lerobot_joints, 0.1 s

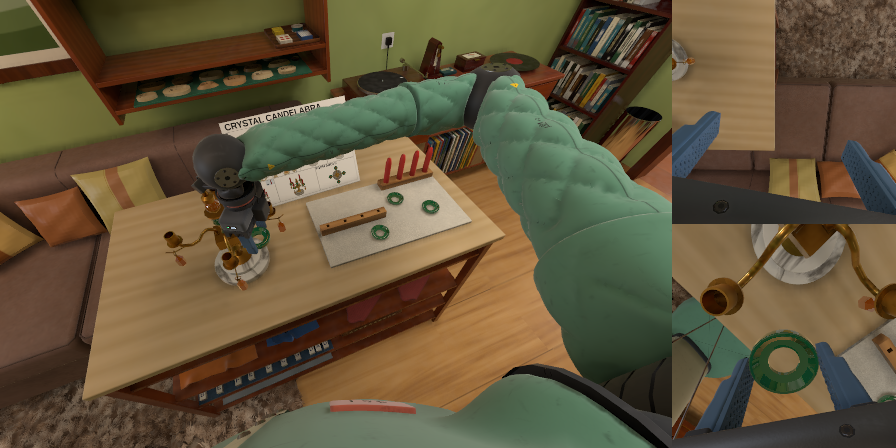R joints 86 19 -94 122 -97 90 30, 523 67 227, 2 0 -100, 96 -28 2, 57. L joints 20 110 -8 110 114 -95 16, 539 598 556, 0 0 -100, 0 100 0, 110. Torso joints 748. Base. Head -9 50. Camera 137 -64 707, 63 -8 -78, -16 -99 -3
{"right_j1.pos": 85.9, "right_j2.pos": 19.0, "right_j3.pos": -94.3, "right_j4.pos": 122.5, "right_j5.pos": -97.5, "right_j6.pos": 89.7, "right_j7.pos": 30.2, "right_grip.pos": 52, "left_j1.pos": 20.5, "left_j2.pos": 109.6, "left_j3.pos": -8.1, "left_j4.pos": 109.7, "left_j5.pos": 113.7, "left_j6.pos": -95.1, "left_j7.pos": 16.2, "left_grip.pos": 100, "t1.pos": 748.2, "forward.pos": 0.0, "left.pos": 0.0, "turn_left.pos": 0.0, "pan.pos": -9.3, "tilt.pos": 50.1}

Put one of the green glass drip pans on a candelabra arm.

{"right_j1.pos": 87.2, "right_j2.pos": 14.1, "right_j3.pos": -93.4, "right_j4.pos": 120.7, "right_j5.pos": -95.4, "right_j6.pos": 90.2, "right_j7.pos": 33.2, "right_grip.pos": 43, "left_j1.pos": 21.1, "left_j2.pos": 109.7, "left_j3.pos": -8.7, "left_j4.pos": 109.7, "left_j5.pos": 113.7, "left_j6.pos": -95.1, "left_j7.pos": 16.2, "left_grip.pos": 100, "t1.pos": 748.2, "forward.pos": 0.0, "left.pos": 0.0, "turn_left.pos": 0.0, "pan.pos": -9.3, "tilt.pos": 50.1}
